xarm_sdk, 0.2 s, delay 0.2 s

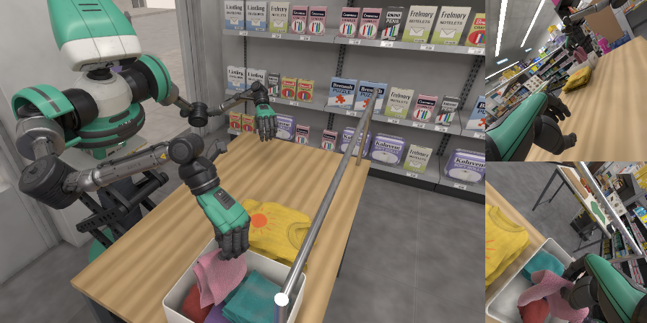R 706 -272 192, -9 -17 -98, 100 -1 -9, 6, tips 12 39 123, 21 60 125, 4 61 125, -13 56 122, -27 57 110. L 524 317 117, 23 -34 -91, -53 75 -41, 32, tips 15 -23 125, 21 -70 126, 4 -71 125, -12 -71 122, -28 -73 109. Base. Camera 931 -614 666, -40 74 -55, 89 46 -2
right.set_servo_cartesian([706.2, -271.6, 191.7, -174.8, 9.8, 90.4])
right.set_gripper_position(54)
right.move_thumb(11.9, 39.5, 122.6)
right.move_index(20.9, 59.7, 125.3)
right.move_middle(3.7, 61.4, 125.0)
right.move_ring(-13.0, 56.0, 122.2)
right.move_little(-27.4, 57.4, 109.6)
left.set_servo_cartesian([523.6, 317.1, 117.2, -155.8, -0.6, -145.0])
left.set_gripper_position(287)
left.move_thumb(14.7, -23.3, 124.5)
left.move_index(21.3, -70.2, 125.8)
left.move_middle(3.9, -71.1, 125.5)
left.move_ring(-12.3, -71.4, 121.5)
left.move_little(-27.7, -73.2, 109.2)
base.move(0.0, 0.0, 0.0)

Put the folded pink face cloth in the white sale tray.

right.set_servo_cartesian([714.3, -270.8, 173.3, -173.6, 10.7, 90.8])
right.set_gripper_position(0)
right.move_thumb(16.9, 52.0, 118.6)
right.move_index(20.7, 52.4, 122.4)
right.move_middle(4.3, 57.4, 123.7)
right.move_ring(-13.0, 55.9, 122.0)
right.move_little(-27.5, 57.8, 109.6)
left.set_servo_cartesian([523.5, 317.1, 117.3, -155.8, -0.6, -145.0])
left.set_gripper_position(285)
left.move_thumb(14.8, -23.0, 124.6)
left.move_index(21.3, -70.3, 125.8)
left.move_middle(3.9, -71.2, 125.4)
left.move_ring(-12.3, -71.5, 121.5)
left.move_little(-27.6, -73.4, 109.2)
base.move(0.0, 0.2, 0.0)
